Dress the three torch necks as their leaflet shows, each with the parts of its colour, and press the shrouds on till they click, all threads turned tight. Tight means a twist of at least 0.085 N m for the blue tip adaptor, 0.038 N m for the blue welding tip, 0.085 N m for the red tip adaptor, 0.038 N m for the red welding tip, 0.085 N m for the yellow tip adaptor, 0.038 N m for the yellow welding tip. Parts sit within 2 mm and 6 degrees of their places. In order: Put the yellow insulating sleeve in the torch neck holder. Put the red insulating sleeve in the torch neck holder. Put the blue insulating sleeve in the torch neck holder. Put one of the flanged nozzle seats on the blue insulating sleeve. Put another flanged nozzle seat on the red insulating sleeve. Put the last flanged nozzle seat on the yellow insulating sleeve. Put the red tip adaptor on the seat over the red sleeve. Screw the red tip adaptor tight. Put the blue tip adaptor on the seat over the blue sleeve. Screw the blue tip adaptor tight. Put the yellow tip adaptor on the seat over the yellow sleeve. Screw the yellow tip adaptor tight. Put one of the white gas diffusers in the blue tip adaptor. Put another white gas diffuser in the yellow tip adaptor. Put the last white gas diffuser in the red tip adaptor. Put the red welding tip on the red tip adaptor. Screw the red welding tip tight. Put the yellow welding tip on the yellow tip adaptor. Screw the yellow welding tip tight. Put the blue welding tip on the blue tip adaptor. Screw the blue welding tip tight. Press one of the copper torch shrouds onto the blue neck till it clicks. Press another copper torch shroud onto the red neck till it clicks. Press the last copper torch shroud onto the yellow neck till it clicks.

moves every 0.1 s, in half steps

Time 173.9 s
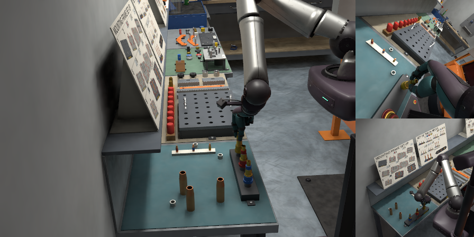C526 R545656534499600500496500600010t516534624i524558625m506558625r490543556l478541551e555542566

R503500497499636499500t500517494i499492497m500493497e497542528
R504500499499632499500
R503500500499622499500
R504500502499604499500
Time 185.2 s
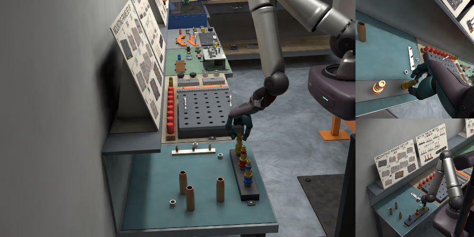C526 R545657533500600500414500551023t515528624i524565625m506566625r490540566l478539560e562530566

R507498502499366501500
R506498503499366501500e596474589
R507500504499364501500
R506500506500364500500
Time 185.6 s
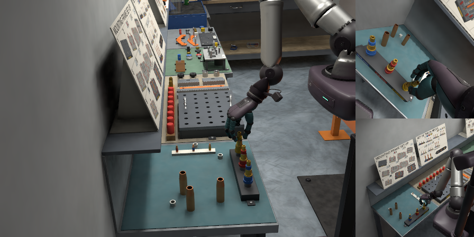C526 R545656532500600499406500466023t515528624i524565625m506566625r490540566l478539560e576525579

R505502509500366500500
R502502514503370500500e636620660
R498500518501376501500e618652644
R495496515500386503500e577648601
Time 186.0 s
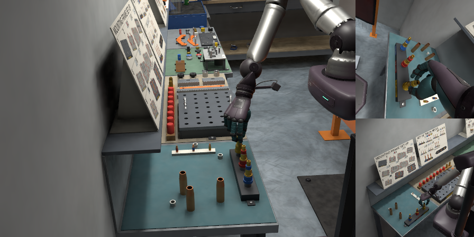C526 R546657533501600501447501415023t515528624i524565625m506566625r490540566l478539560e595539601

R494494506497400500500e530622557
R497496500497430500500
hold
hold
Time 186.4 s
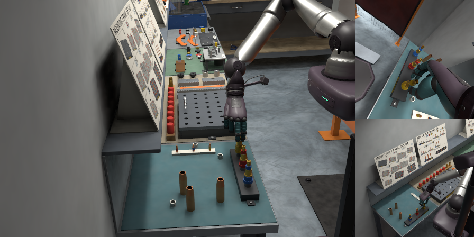C526 R545657534500600500491500400023t515528624i524565625m506566625r490540566l478539560e599555609

hold
hold
Rt500505500i500497501m500495500
hold
Rt500505500i500496500m500495500
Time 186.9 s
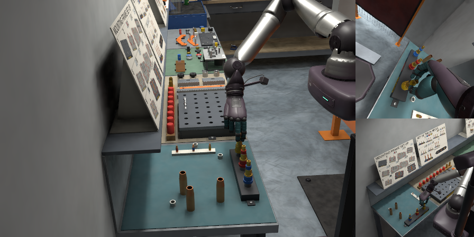C526 R545657534500600500492500400017t515531624i524564626m506562626r490540566l478539560e599555609

Rt500505500i500493500m500495500
Rt500499500m500499500
Rt500499500i500494500
Rt500503499i500498499m500498499
